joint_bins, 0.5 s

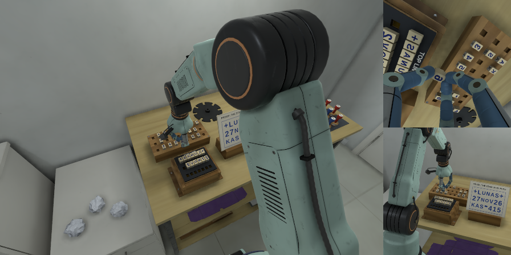R joints -3 24 103 -1 40 3, 501 25 131, 10 0 -100, 100 1 10, 12, tips 0 -30 146, 6 2 147, -6 2 147. Torso joints 275. Base. Camera 46 177 705, 63 -28 -73, -41 -91 0

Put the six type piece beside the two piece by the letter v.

113 100 186 121 99 149 17 128 128 128 128 128 128 128 128 128 128 128 128 128
